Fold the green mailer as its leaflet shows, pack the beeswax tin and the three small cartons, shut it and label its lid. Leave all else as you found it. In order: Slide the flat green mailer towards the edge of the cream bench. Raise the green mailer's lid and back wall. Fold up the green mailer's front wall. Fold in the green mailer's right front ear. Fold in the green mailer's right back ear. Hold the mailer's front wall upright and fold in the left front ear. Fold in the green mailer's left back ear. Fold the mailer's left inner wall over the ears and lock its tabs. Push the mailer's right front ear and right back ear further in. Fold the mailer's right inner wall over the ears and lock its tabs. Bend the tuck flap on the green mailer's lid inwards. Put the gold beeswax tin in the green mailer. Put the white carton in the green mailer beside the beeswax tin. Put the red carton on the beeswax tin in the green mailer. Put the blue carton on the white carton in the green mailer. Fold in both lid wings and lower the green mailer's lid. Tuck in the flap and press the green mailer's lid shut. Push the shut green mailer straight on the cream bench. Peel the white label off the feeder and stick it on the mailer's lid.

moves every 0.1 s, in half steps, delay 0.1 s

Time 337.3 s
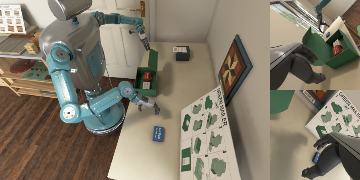C548 R504681363499600500598501481075t515502624i521592626m504592625e412641345 L506661502527591468482537591046t515484625i521422625m504422626e441634589

R550508403
R548510410499502498500
R529506443
R511502480
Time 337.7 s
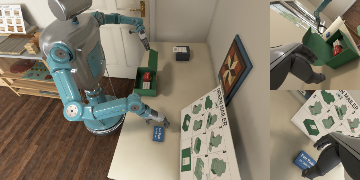C548 R514683344499600501598501479075t515502624i521592626m504592625e418639346 L506661502527591468482537591046t515484625i521422625m504422626e441634589

hold
hold
R500534500
R500566500498502501500
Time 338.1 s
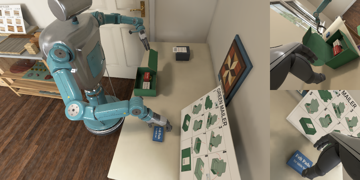C548 R515683343500600501598500479075t515502624i521592626m504592625e418640347 L506661502527591468482537591046t515484625i521422625m504422626e441634589

R500570500
R500554500
R501546502
R498544501
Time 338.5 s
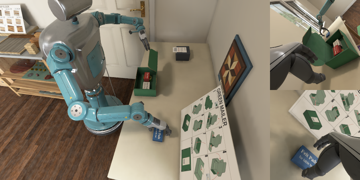C548 R515696343499600500598501479075t515502624i521592626m504592625e419645350 L506661502527591468482537591046t515484625i521422625m504422626e441634589

R498528501
R500510500
hold
Rt500503500i500498500m500497500
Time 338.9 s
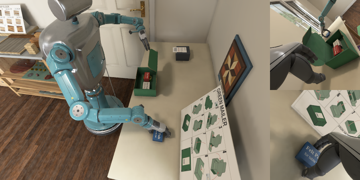C548 R514701343499600500598501479075t515502624i521592626m504592625e419646351 L506661502527591468482537591046t515484625i521422625m504422626e441634589

Rt500506500i500496500m500495500
Rm500495500
Rt500505500i500496500m500495500
R500500500t500505500i500496500m500495500
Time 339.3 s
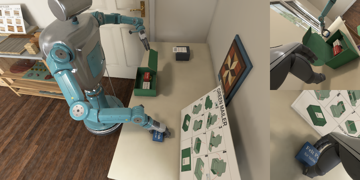C548 R514701343499600500598501479065t515507624i521588626m504587625e419646351 L506661502527591468482537591046t515484625i521422625m504422626e441634589

Rt500505500i500496500m500495500
Rt500505500i500496500m500495500
Rt500504500i500495500m500495500
Rt500504500m500495500
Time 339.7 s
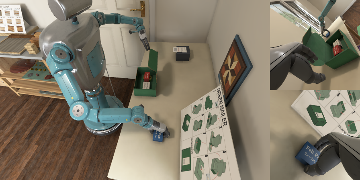C548 R514701343499600500598501479055t515513624i521583626m504581625e419646351 L506661502527591468482537591046t515484625i521422625m504422626e441634589

Rt500499500i500495500m500499500
Ri500495500m500501500
Ri501500500m500499500
Rt501511499i500496499m500496499
Rt501522497i500490498m500492498
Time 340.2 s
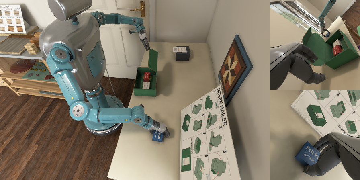C548 R514701343499600500598501479054t515511624i521579626m504580625e419646351 L506661502527591468482537591046t515484625i521422625m504422626e441634589

R500496500t502529495i499484497m500491498
R500478500t502526495m500491498
R500458500t502527494i499482497m500489498
R500448500
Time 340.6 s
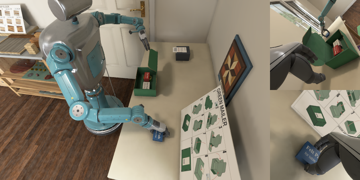C548 R514698343499600500598500479049t515515624i521579625m504579625e419644350 L506661502527591468482537591046t515484625i521422625m504422626e441634589

R500450500
R500468500
hold
hold
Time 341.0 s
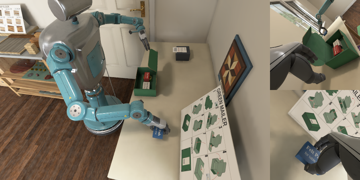C548 R514690343499600500598500479048t516515624i521579625m504579625e418642348 L506661502527591468482537591046t515484625i521422625m504422626e441634589

hold
R495458510e496482487
R489424524e491472478
R473436554500498500500
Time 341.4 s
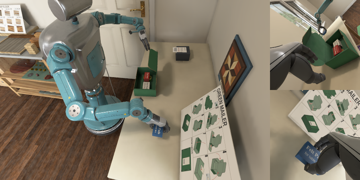C548 R513682345500600500598500479048t516515624i521579625m504579625e417639346 L506661502527591468482537591046t515484625i521422625m504422626e441634589

R459474584
R452494596
R453498598500498500500
R451500601502496501500
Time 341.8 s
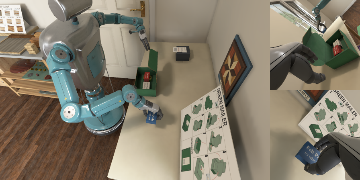C548 R504678364500600499598500480048t516515624i521579625m504579625e412641344 L506661502527591468482537591046t515484625i521422625m504422626e441634589

R451500601502496501500t500526494
R455500599
R462500602500498500500
R480500605501496502500
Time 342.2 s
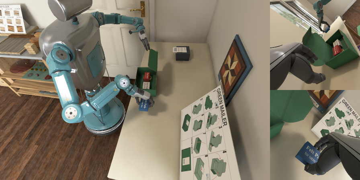C548 R495678386500600500598500482049t514515624i521578625m504579625e413646348 L506661502527591468482537591046t515484625i521422625m504422626e441634589

R495502608501496502500
R509502610501496502500e562526559
R512502609500496500500
R516502608500496500500
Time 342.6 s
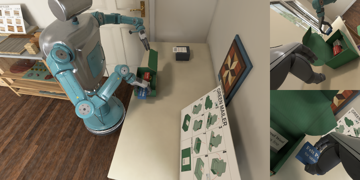C548 R495679409500600500599500485049t514515624i521578625m504579625e425652360 L506661502527591468482537591046t515484625i521422625m504422626e441634589

R516502608500496500500
R517502610500494500500
R514502602
R507500565
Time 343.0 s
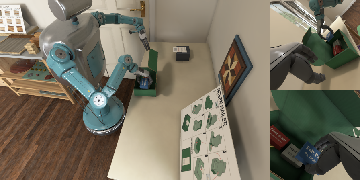C548 R499679432499600500599501488049t514515624i521578625m504579625e436656377 L506661502527591468482537591046t515484625i521422625m504422626e441634589

hold
hold
hold
hold
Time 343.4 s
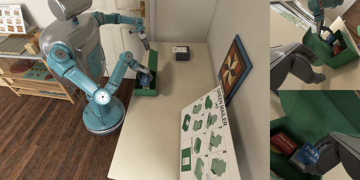C548 R499679434499600500599501488049t514515624i521578625m504579625e437656379 L506661502527591468482537591046t515484625i521422625m504422626e441634589

Le496532487
Le491564471
Le490578461
Re503494495 Le492578452
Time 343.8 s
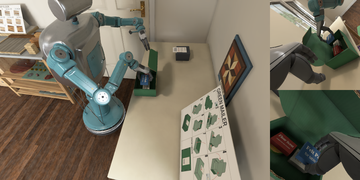C548 R499679434499600500599501488049t514515624i521578625m504579625e437656379 L506661502527591468482537591046t515484625i521422625m504422626e439645584

Le493576444
Rt503527494i500483497 Le498572438
Le500568431
Le503562426
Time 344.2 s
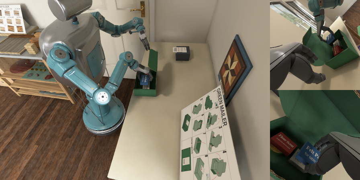C548 R499679434499600500599501488049t515515624i521578625m504579625e438655379 L506661502527591468482537591046t515484625i521422625m504422626e438660571

Le505556421
Le510550417
Le511542413
Le514534410
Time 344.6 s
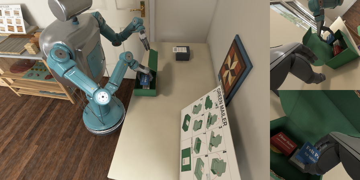C548 R499679434499600500599501488049t515515624i521578625m504579625e438655379 L506661502527591468482538591046t515484625i521422625m504422626e440671554

Le516526409
Le513516427
L500500500
hold
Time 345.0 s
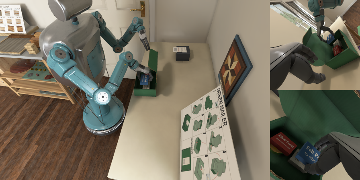C548 R499679434499600500599501488049t515515624i521578625m504579625e438655379 L506661502527591468482537591046t515484625i521422625m504422626e442675539

hold
hold
R508524498
R512546498
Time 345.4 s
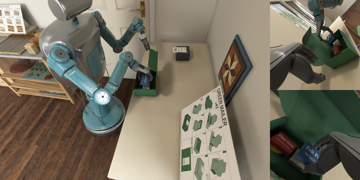C548 R500681434500600500599500488049t515515624i521578625m504579625e437655379 L506661502527591468482537591046t515484625i521422625m504422626e442675540

R510554497
R504548499
R500540500
R500530500t501520496i500487498m501492498
